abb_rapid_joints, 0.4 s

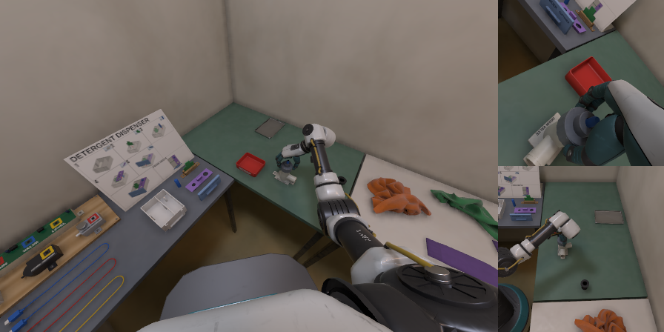R joints 34 19 72 51 -91 -64, 546 -288 99, 0 0 -100, 45 89 0, 49, tips 15 15 124, 24 78 125, 6 78 125, -10 42 56, -22 41 51. Torso joints 421. Base. Camera 70 -18 719, 63 -11 -77, -17 -98 0
MoveAbsJ [34.3,19.3,71.5,50.8,-91.3,-64.2], vmax, fine, tool0;
g_MoveTo 48.8;
Set_thumb [15.1,14.5,124.4];
Set_index [23.5,78.4,125.2];
Set_middle [6.1,78.3,125.1];
Set_ring [-10.5,42.1,56.0];
Set_little [-21.9,41.5,51.4];
Set_torso [420.9];
Set_base [0.0,0.0,0.0];

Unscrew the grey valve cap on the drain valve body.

MoveAbsJ [45.2,17.4,53.9,50.0,-100.9,-87.8], vmax, fine, tool0;
g_MoveTo 50.4;
Set_thumb [15.5,12.1,124.5];
Set_index [23.5,80.5,125.3];
Set_middle [6.1,80.3,125.1];
Set_ring [-10.4,41.4,56.1];
Set_little [-21.2,40.6,52.2];
Set_base [-0.1,0.0,0.0];
